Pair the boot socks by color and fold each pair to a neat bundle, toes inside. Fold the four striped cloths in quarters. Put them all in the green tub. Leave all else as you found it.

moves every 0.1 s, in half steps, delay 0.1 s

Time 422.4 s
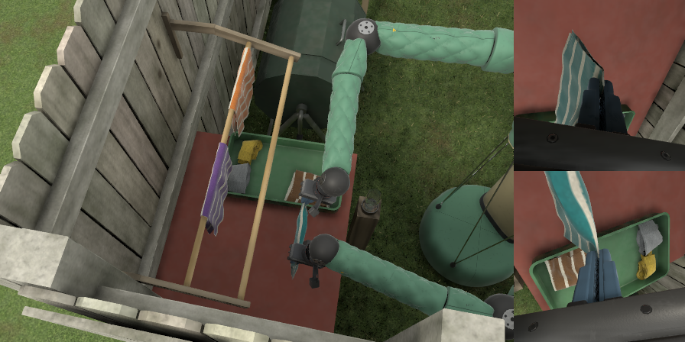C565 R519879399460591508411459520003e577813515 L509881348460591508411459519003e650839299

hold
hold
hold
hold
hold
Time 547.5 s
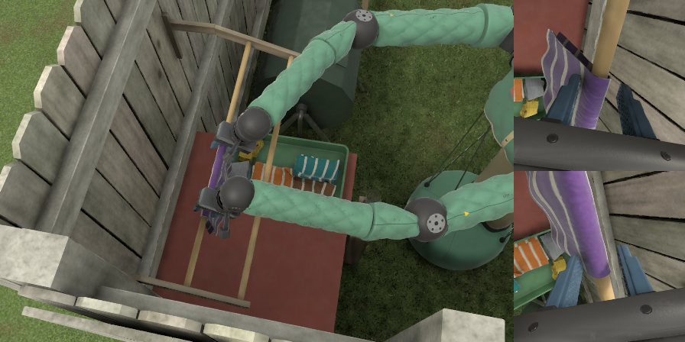C565 R458813417447584512418446518042e571791506 L448813369447584511418446517042e600803356

R502494504
hold
hold
R504496500498500501497 L510494502501500502497
R504496500498500501496 L508494503501500502496
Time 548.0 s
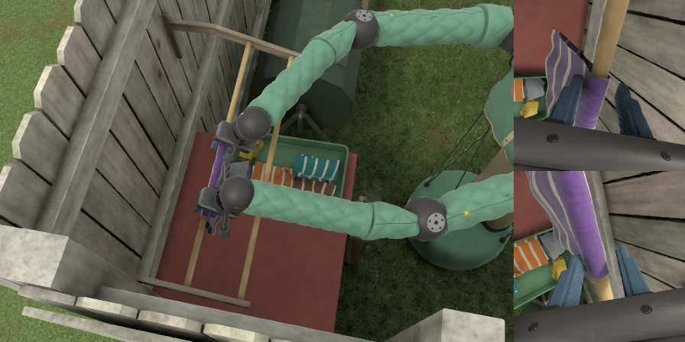C565 R458813417447584512418446518035e571791505 L448813369447584511418446517035e600803357

R504496503500500500497 L508496503500500500497
hold
R504498503500500500497 L508496503500500500497
hold
R504496503500500500497 L509494505501500502497
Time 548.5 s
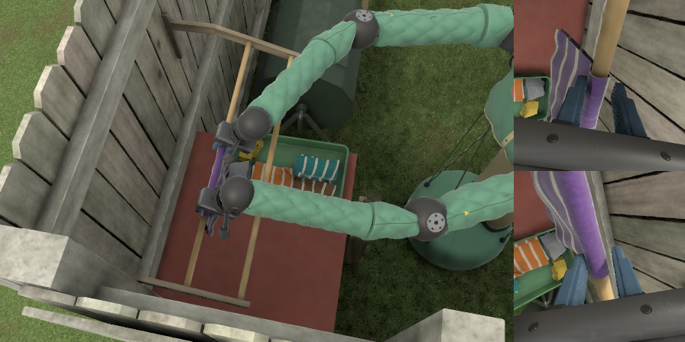C565 R458813417447584512418446518029e571791505 L448813369447584511418446517029e600803357

hold
R502496504500500500497 L508494503500500500497
hold
R500494504498500501497 L504494505501500502497
hold
